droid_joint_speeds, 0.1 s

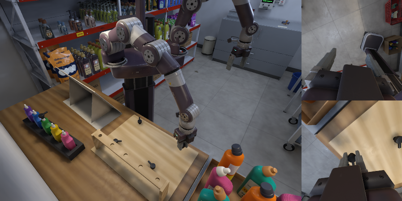R joints -25 60 37 47 0 36 20, 496 20 76, 1 0 -100, 8 -100 0, 24. L joints 60 15 27 103 0 36 -60, 239 500 294, 0 0 -100, 0 -100 0, 94. Torso joints 906. Base. Camera 889 -309 762, -72 29 -64, 36 93 1

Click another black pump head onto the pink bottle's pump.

[0.41, -0.98, 0.60, 0.89, 0.00, -0.55, 0.25, 1.00, 0.00, 0.01, 0.00, -0.01, 0.00, 0.01, 0.00, 0.00, 0.000, 0.000, 0.000, 0.00]
